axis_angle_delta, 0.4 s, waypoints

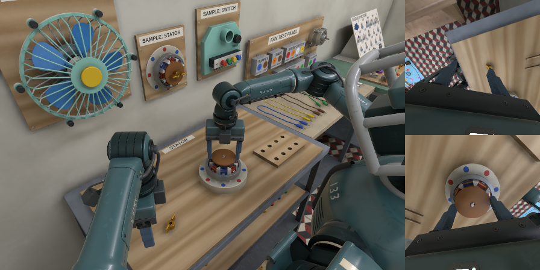R 463 -1 107, 0 0 -100, -71 -71 0, 76. L 371 329 158, 0 0 -100, 87 -50 0, 70. Base. Camera 39 463 642, 60 -54 -59, -67 -74 -1

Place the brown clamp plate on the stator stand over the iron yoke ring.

right position: 0.0 0.0 -1.0; rotation: -0.03 -0.32 -0.95 0.9; gripper: 6.6
left position: 0.0 0.0 0.0; rotation: -0.31 0.80 -0.51 0.4; gripper: 6.9
base: -0.1 0.0 0.0
